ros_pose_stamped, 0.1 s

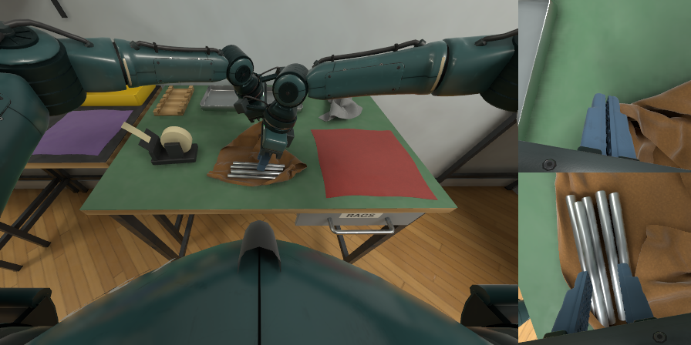R 447 -7 867, 1 26 -97, 100 -4 0, 27. L 609 -27 894, 38 -37 -85, -91 0 -41, 1. Base. Head 0 50. Camera 106 0 1226, 64 0 -77, 0 -100 0
right_pose: {position: {x: 0.4466, y: -0.0066, z: 0.8671}, orientation: {x: -0.715, y: -0.687, z: -0.092, w: 0.091}}
right_gripper: {position: 0.0274}
left_pose: {position: {x: 0.6087, y: -0.0274, z: 0.8941}, orientation: {x: -0.649, y: 0.709, z: -0.276, w: 0.014}}
left_gripper: {position: 0.0014}
base: {forward: 0.0000, left: 0.0000, turn_left: 0.000}
head: {pan: 0.001, tilt: 0.872}

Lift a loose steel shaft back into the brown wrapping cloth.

right_pose: {position: {x: 0.4447, y: -0.0160, z: 0.8832}, orientation: {x: -0.716, y: -0.687, z: -0.086, w: 0.091}}
right_gripper: {position: 0.0430}
left_pose: {position: {x: 0.6087, y: -0.0273, z: 0.8942}, orientation: {x: -0.649, y: 0.709, z: -0.276, w: 0.014}}
left_gripper: {position: 0.0000}
head: {pan: 0.003, tilt: 0.872}
